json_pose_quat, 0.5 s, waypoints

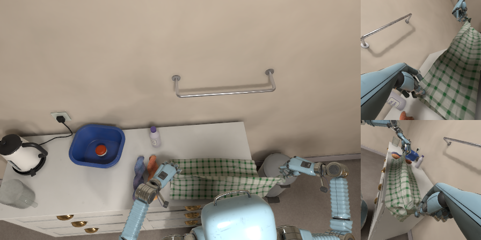R 369 -379 943, -13 3 -99, 61 79 -5, 0, tips 18 79 126, 18 95 126, 7 66 81, -9 64 58, -22 62 51. L 405 186 948, 6 -4 -100, -79 61 -7, 0, tips 16 -85 124, 25 -91 128, 7 -95 129, -11 -90 122, -28 -93 107. Camera -44 156 2232, 52 -2 -86, -7 -100 -2
{"right": {"position": [0.369, -0.379, 0.943], "rotation": [0.067, -0.325, -0.943, 0.005], "gripper": 0.000, "thumb": [0.018, 0.079, 0.126], "index": [0.018, 0.095, 0.126], "middle": [0.007, 0.066, 0.081], "ring": [-0.009, 0.064, 0.058], "little": [-0.022, 0.062, 0.051]}, "left": {"position": [0.405, 0.186, 0.948], "rotation": [0.019, -0.442, 0.896, -0.029], "gripper": 0.000, "thumb": [0.016, -0.085, 0.124], "index": [0.025, -0.091, 0.128], "middle": [0.007, -0.095, 0.129], "ring": [-0.011, -0.090, 0.122], "little": [-0.028, -0.093, 0.107]}}

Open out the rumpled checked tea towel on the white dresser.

{"right": {"position": [0.428, -0.380, 0.892], "rotation": [0.088, -0.334, -0.938, 0.011], "thumb": [0.017, 0.096, 0.119], "index": [0.021, 0.078, 0.121], "middle": [0.008, 0.065, 0.077], "ring": [-0.010, 0.064, 0.058], "little": [-0.021, 0.062, 0.051]}, "left": {"position": [0.484, 0.185, 0.895], "rotation": [0.035, -0.562, 0.825, -0.050], "thumb": [0.018, -0.101, 0.117], "index": [0.022, -0.080, 0.123], "middle": [0.006, -0.084, 0.125], "ring": [-0.011, -0.091, 0.122], "little": [-0.028, -0.093, 0.106]}}
